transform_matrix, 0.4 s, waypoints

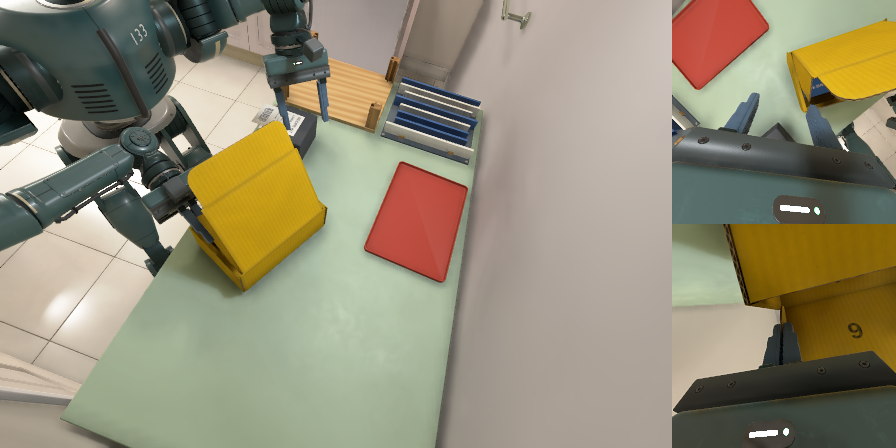R 471 -68 971, 94 0 -35, 0 100 1, 2. L 443 198 1082, 42 -10 -90, -48 -87 -12, 66. Base. Camera 804 -179 1554, -28 44 -85, 72 68 12
right matrix: -0.349 0.000 0.937 0.471 0.008 1.000 0.003 -0.068 -0.937 0.008 -0.349 0.971; gripper: 0.002
left matrix: 0.771 -0.479 0.420 0.443 -0.483 -0.869 -0.103 0.198 0.414 -0.123 -0.902 1.082; gripper: 0.066
base: 0.000 0.000 0.000

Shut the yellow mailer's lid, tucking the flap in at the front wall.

right matrix: -0.343 0.000 0.940 0.471 0.014 1.000 0.005 -0.069 -0.939 0.014 -0.343 0.972; gripper: 0.000
left matrix: 0.505 -0.819 0.273 0.486 -0.832 -0.546 -0.099 0.178 0.230 -0.177 -0.957 1.144
